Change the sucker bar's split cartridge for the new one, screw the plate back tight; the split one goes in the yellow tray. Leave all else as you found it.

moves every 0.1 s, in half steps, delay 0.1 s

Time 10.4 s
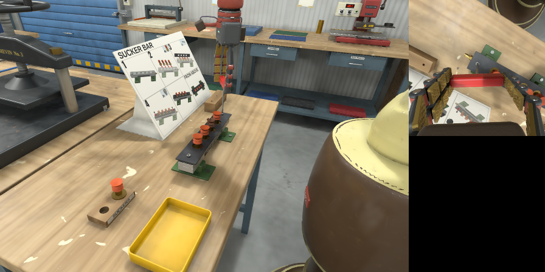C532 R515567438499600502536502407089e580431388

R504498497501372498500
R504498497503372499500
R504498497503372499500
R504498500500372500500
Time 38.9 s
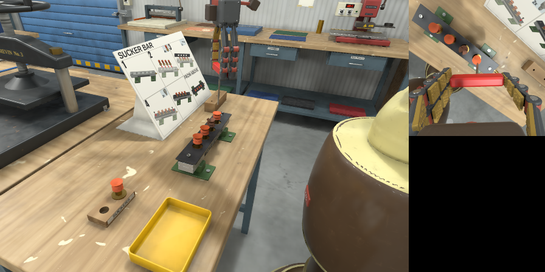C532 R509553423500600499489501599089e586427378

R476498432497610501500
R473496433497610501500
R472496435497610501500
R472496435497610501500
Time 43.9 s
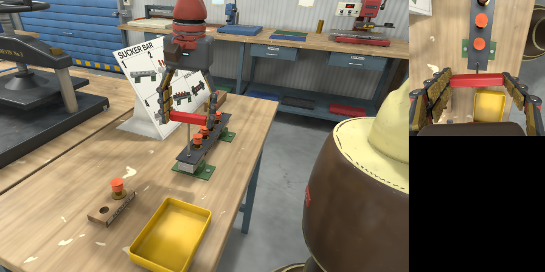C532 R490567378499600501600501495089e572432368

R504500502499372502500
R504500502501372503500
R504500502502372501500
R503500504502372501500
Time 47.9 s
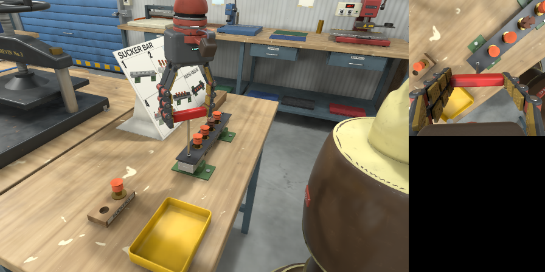C532 R490565378499600500597501525089e573431368

R502498501499626502500
R502498501499618502500
R501498503498578499500
R501498503500532500500
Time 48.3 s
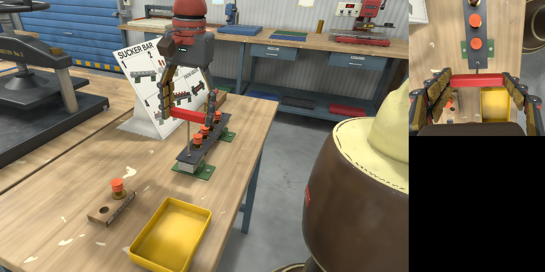C532 R490565378499600501583502444089e573432368

hold
hold
R504496500500502500500
hold
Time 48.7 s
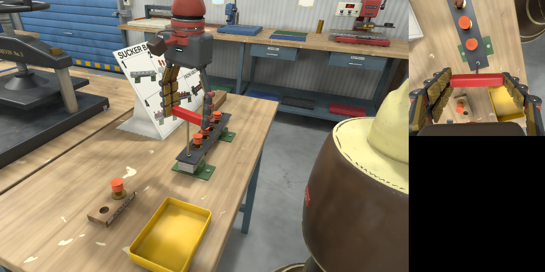C532 R490566378499600502580502439089e573432368

hold
hold
R503498504499534502500
R503498504499562502500
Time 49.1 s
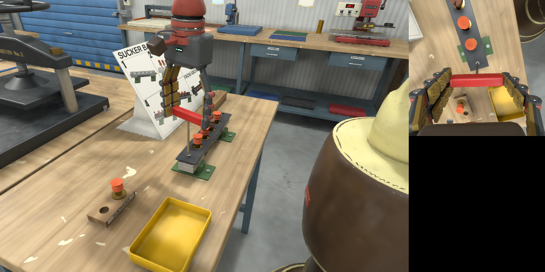C532 R490566378499600502578502438089e573432368

R504498502500552500500
R504500502
R502504501
R502508501
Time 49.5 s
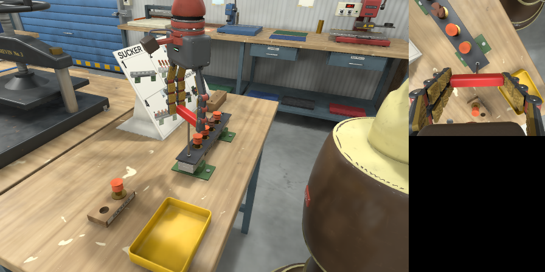C532 R490566378500600502557502418089e572432368

hold
R504500502499500502500
hold
hold
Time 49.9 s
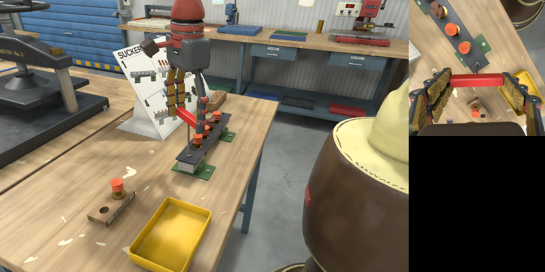C532 R490567378500600502557502418089e572432368

hold
R502500501500450500500
R503500499500400500500
R504500500500372500500
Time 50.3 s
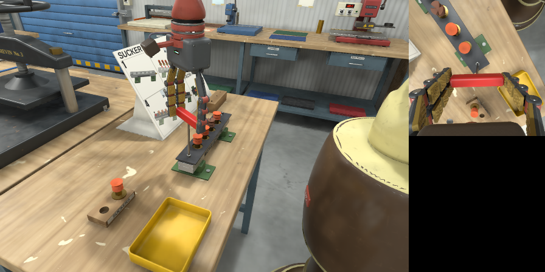C532 R490567378500600502573501432089e571432368

R504500500499372502500
R505500503499372502500
R504500502502370501500
R504500502502370501500
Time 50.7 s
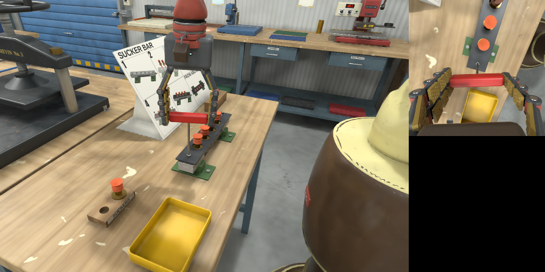C532 R490567378498600500599502514089e572432368

R504500502502370501500
R504500502500370500500
R503500504502370501500
R503500504502372501500
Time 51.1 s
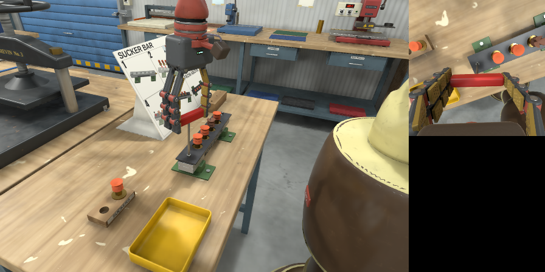C532 R491567378499600499550502586089e572432368

R503500504502372501500
R501500503502370501500
R501500503502370501500
R501500503502370501500
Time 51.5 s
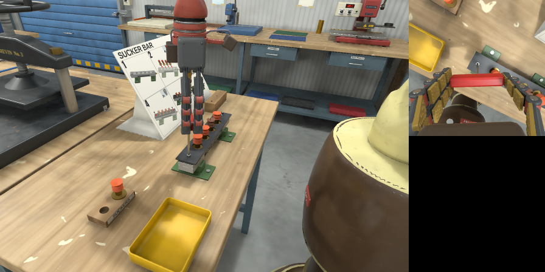C532 R491567378500600498464502593089e571432369

R501500503502370501500
R501500503502370501500
R501500503502372501500
R502500501502372501500
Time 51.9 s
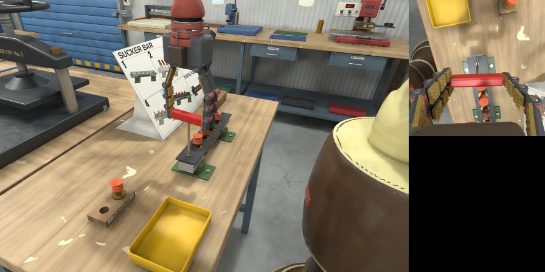C532 R490567379502600499404502529089e571433369

R500500500502370501500
R500500500502370501500
R500500500501370503500
R502500501501370503500
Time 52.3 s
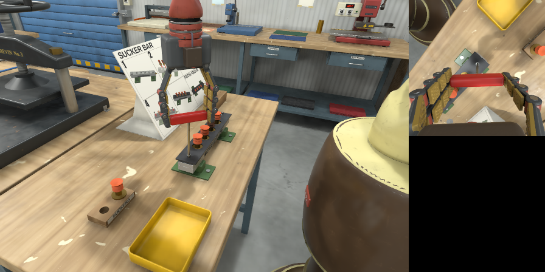C532 R490567379502600501417502444089e570433368

R502498501501382503500
R502490501500438500500
R502482501500506500500
R504482502499568502500
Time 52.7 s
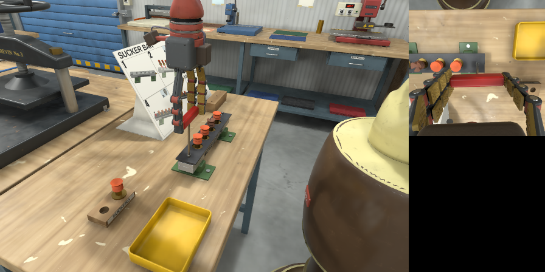C532 R490566378502600501464502407089e571432368

R505488503499606502500
R505494503499624502500
R504496502498626499500
R504498502498626499500
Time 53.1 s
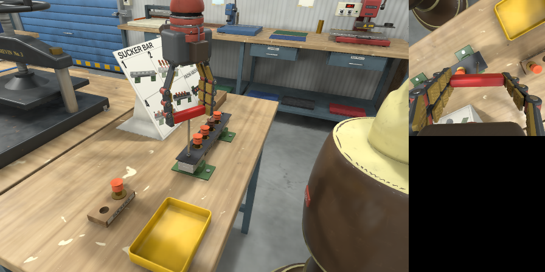C532 R490565379501600500411501455089e572432368

R504498502498626499500
R504496502500626500500
R504496500500626500500
R504496500500628500500
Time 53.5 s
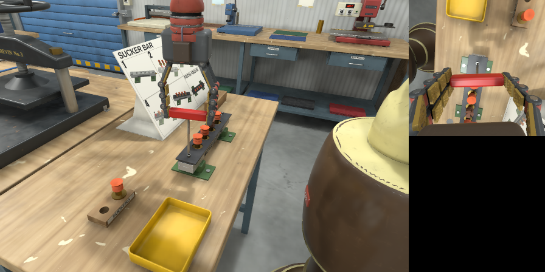C532 R490565379501600499409502541089e572432368

R504498500497628501500
R504498502497628501500
R504498502498626499500
R503496499498628499500
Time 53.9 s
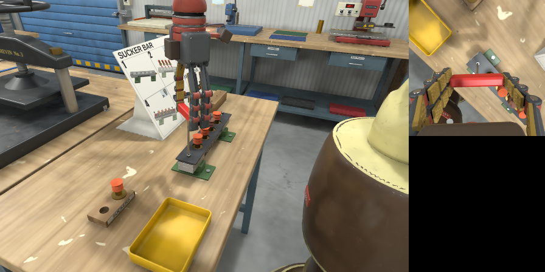C532 R491565378500600498475502597089e573431368

R501496498500628500500
R503496499500628500500
R502496501499626502500
R502496501497626501500
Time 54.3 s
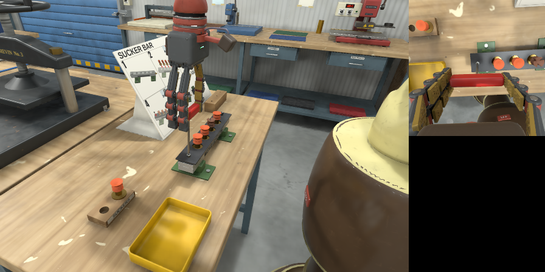C532 R491565378499600499560501580089e574431368

R502498501497628501500
R502498501498628499500
R500498500500628500500
R500498500500626500500
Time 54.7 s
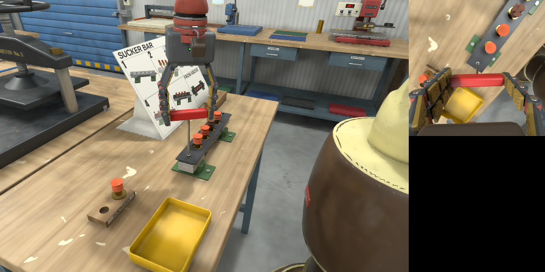C532 R490565378499600500600501503089e573431368

R502498501499618502500
R503498504499578502500
hold
R502496501500506500500
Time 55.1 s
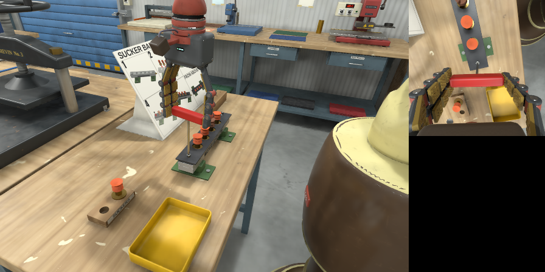C532 R490565378499600502580502440089e573431368

hold
hold
hold
R504498502500534500500
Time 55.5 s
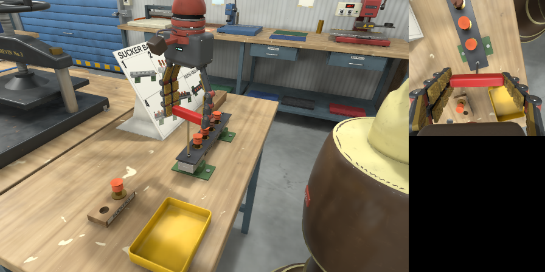C532 R490565378499600502579502439089e573432368

R503498504498562499500
R504500502498552499500
R504502502499522502500
R504504502
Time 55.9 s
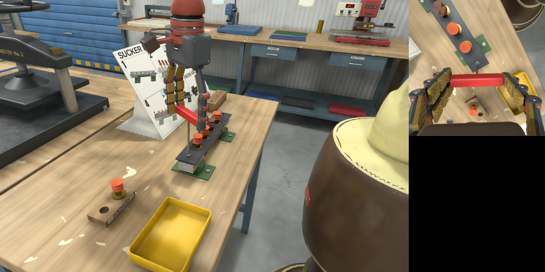C532 R490566378500600501557501418089e572432368

R504506502
R502504501
hold
hold
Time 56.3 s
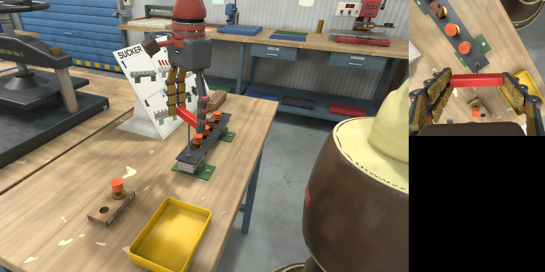C532 R490567378499600502557502418089e572432368

R502500501500450500500
R504500500500400500500
R504500500500372500500
R504500500499370502500
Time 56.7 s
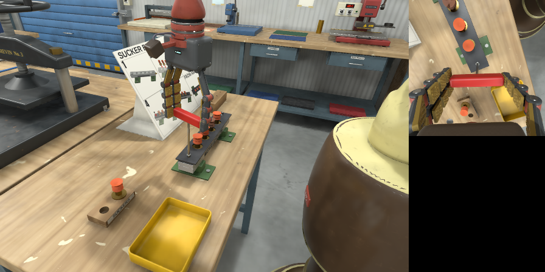C532 R490567378499600502586501449089e572432368

R504500502500370500500
R504500502500372500500
R504500502500372500500
R505500503502370501500
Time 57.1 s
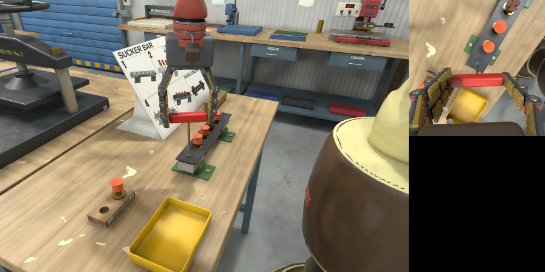C532 R490567378499600500593501536089e572432368

R505500503501370503500
R504500502502370501500
R503500504500372500500
R501500503501372498500
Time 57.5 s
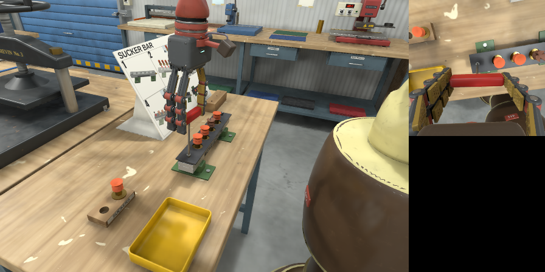C532 R491567378499600499530502596089e572432368

R503500504500370500500
R503500504502370501500
R503500504501370503500
R501500503502372501500
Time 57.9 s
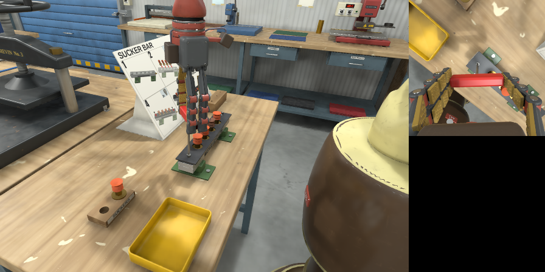C532 R491567379500600498444502583089e572432369

R501500503502372501500
R500500500502370501500
R502500501502370501500
R502500501502370501500
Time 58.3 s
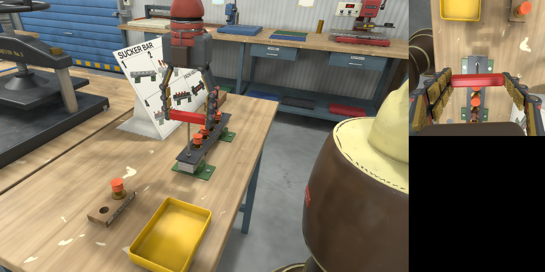C532 R490567379502600499400502507089e571433369

R502500501501370503500
R502500501502370501500
R500500500502372501500
R500498500502382501500
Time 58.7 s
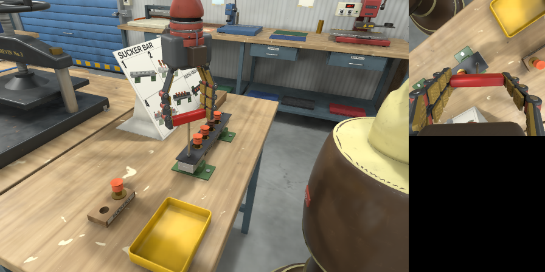C532 R490567379502600501432502427089e570433368

R502490501499438502500
R504482502499506502500
R504480502499568502500
R504488502499606502500
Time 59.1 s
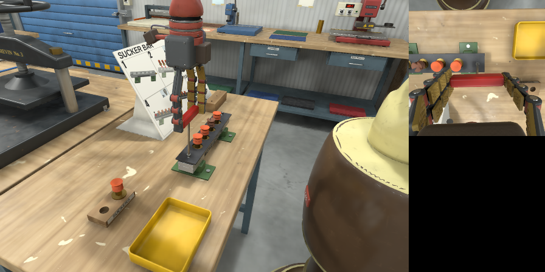C532 R490565379501600501455501411089e572432368

R504496502498624499500
R504498502498626499500
R504498502500626500500
R505496503500626500500
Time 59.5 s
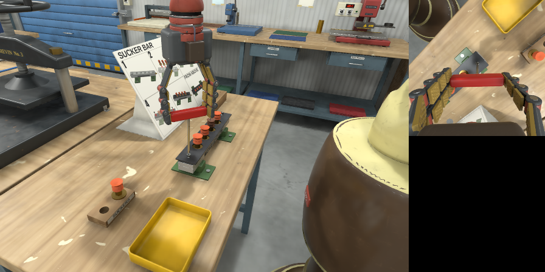C532 R490565379502600499403502475089e572432368

R506496501500626500500
R504496500497626501500
R504498500497628501500
R504496502498628499500
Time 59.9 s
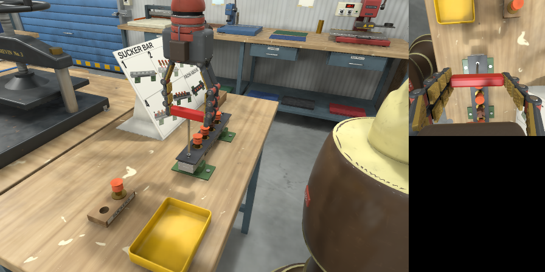C532 R490565378500600498420501560089e573432368

R504496502498628499500
R503496499498626499500
R503498499500628500500
R503496499500628500500
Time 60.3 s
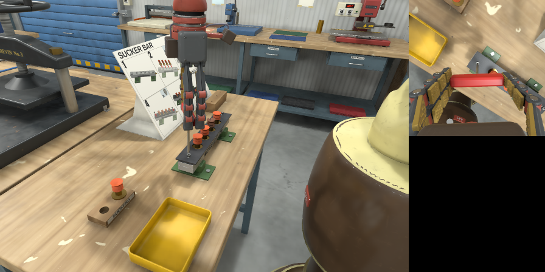C532 R491565378500600498497502600089e574431368

R502496501499628502500
R502496501497626501500
R502496501497626501500
R500498500498628499500
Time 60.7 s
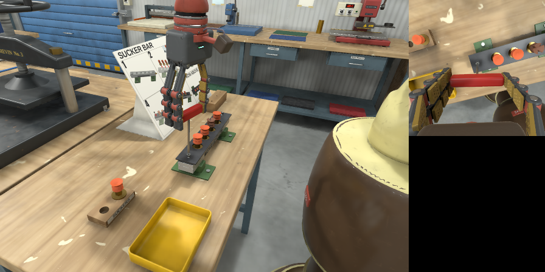C532 R491565378498600499576502565089e574431368

R500498500500628500500
R502498501500628500500
R502498501499626502500
R502498501497618501500
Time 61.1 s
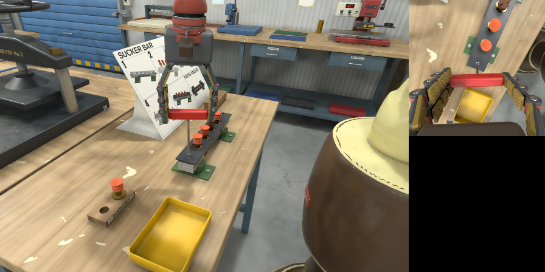C532 R490565378499600501598501481089e573431368

R502498501499578502500
R501498503500532500500
hold
R504496502500500500500
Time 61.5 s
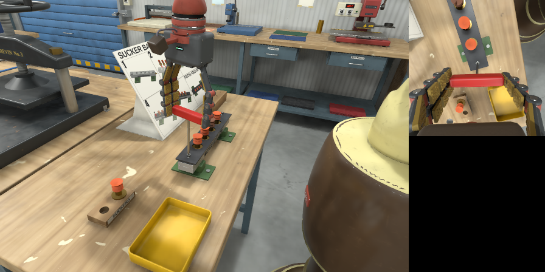C532 R490565378499600502580502439089e573432368

hold
hold
R504498502500534500500
R501498503500564500500
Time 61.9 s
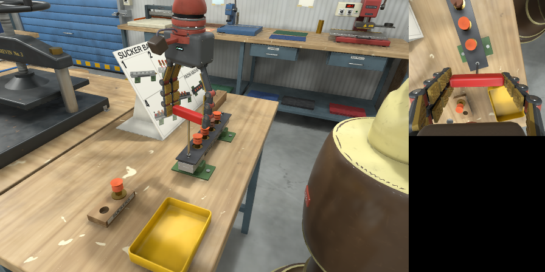C532 R490565378499600502579502438089e573432368

R501500503499552502500
R502502501499520502500
R504506502
R504506502500500500500
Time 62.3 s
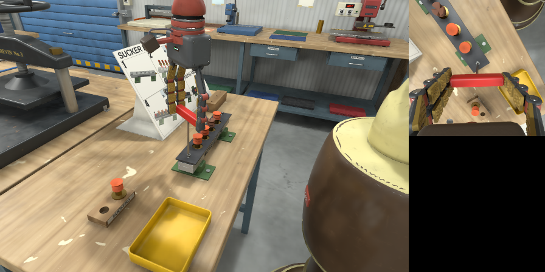C532 R490566378499600502557502418089e572432368

hold
hold
R504500502500450500500
R504500500500400500500
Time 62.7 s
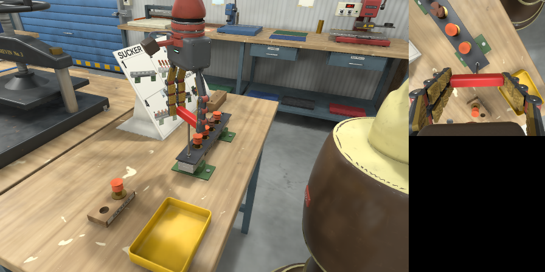C532 R490567378500600502559502419089e572432368

R504500500502374501500
R504500500502372501500
R505500503500370500500
R505500503500370500500
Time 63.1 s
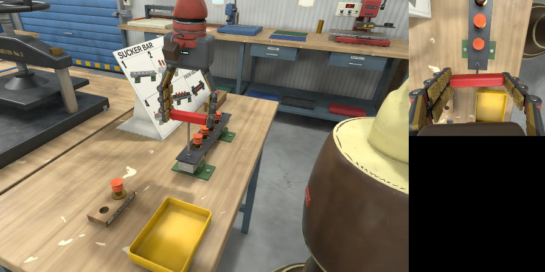C532 R490567378498600501600502492089e573432368

R505500503500370500500
R504500502503370499500
R504500502503370499500
R504500502503372499500
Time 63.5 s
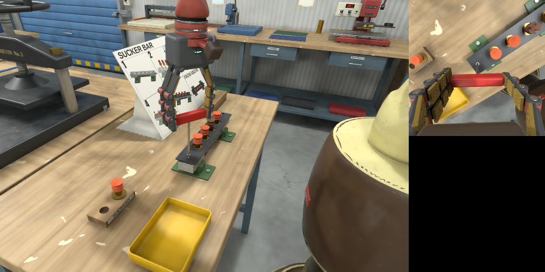C532 R491567378498600499568502573089e573432368

R504500504500372500500
R504500504500370500500
R503500504502370501500
R503500504503370499500
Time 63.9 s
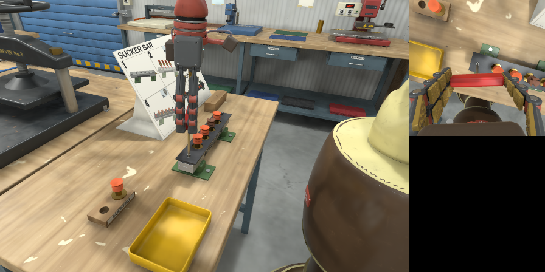C532 R491567378499600498485502599089e572432369

R501500503503372499500
R501500503502372501500
R503500504502370501500
R504500502502370501500
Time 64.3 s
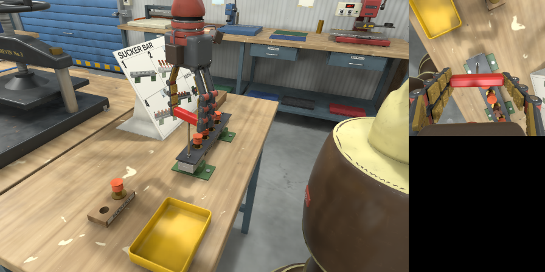C532 R490567379501600498414502550089e571432369

R502500501502370501500
R502500501502370501500
R502500501502370501500
R502500501502372501500
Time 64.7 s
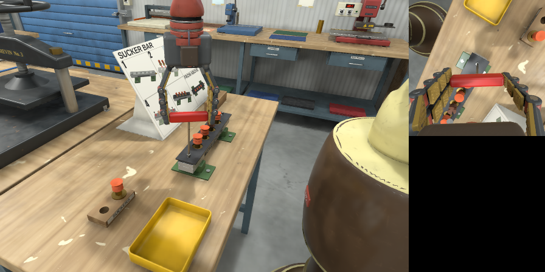C532 R490567379502600500407502463089e571433368

R502500501502372501500
R502498501502382501500
R502490501502436501500
R504482502502504501500
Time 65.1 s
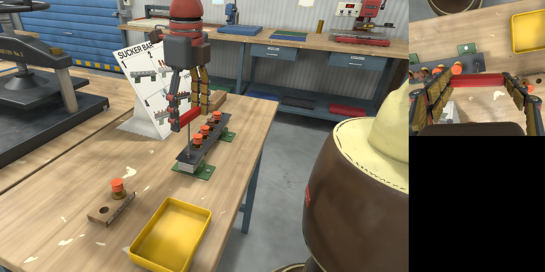C532 R490567379501600501464501407089e571432368

R504482502499568502500
R504488502499606502500
R505496503498624499500
R504498502498628499500
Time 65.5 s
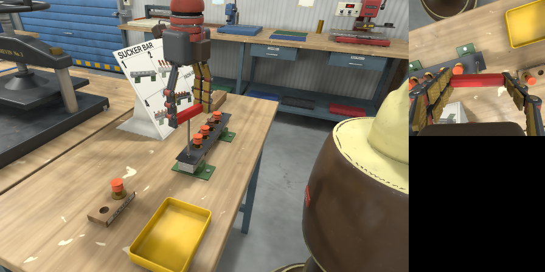C532 R490564379501600501423501436089e572432368

R504498502498626499500
R504496502500626500500
R504496502500626500500
R504496500499628502500
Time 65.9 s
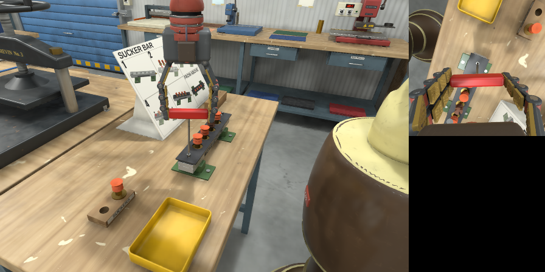C532 R490564379502600499402502520089e572432368

R504496500499628502500
R504496500498628499500
R504498500498626499500
R504498502498626499500
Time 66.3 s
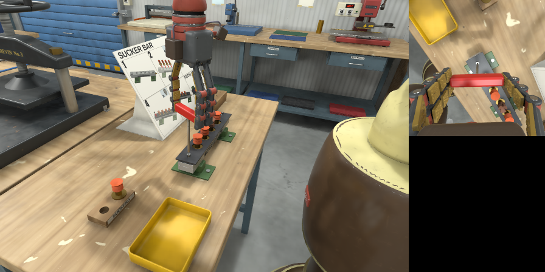C532 R491564378500600498454502589089e573431368

R504496500500628500500
R503496499499628502500
R501496498499628502500
R502496501497626501500
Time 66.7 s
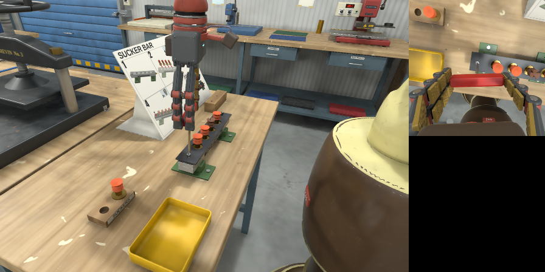C532 R491565378499600499541501591089e574431368

R502496501497626501500
R502498501497628501500
R500498500498628499500
R500498500498628499500
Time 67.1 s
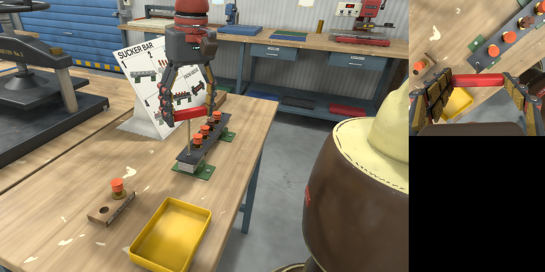C532 R491565378498600500597502525089e574431368

R499498502500628500500
R501498503499620502500
R504498502499578502500
hold
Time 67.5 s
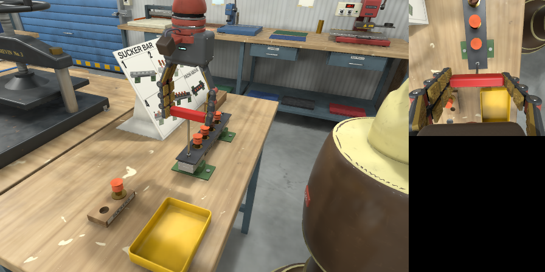C532 R490565378499600501583502444089e573431368

R504496502500504500500
hold
hold
R501498503500534500500
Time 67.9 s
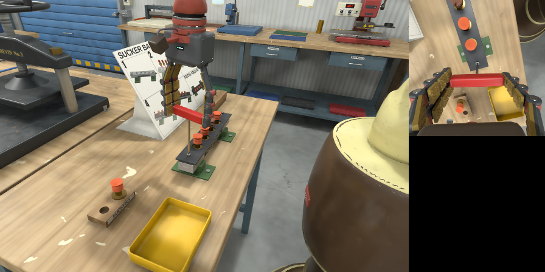C532 R490565378499600501579502439089e573431368

R501498503500564500500
R504500502500552500500
R504502502500520500500
R504506502
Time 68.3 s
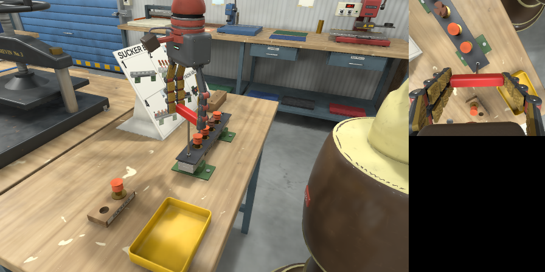C532 R490565378500600502558502418089e573432368

R502506501
R504504502
hold
R504500502
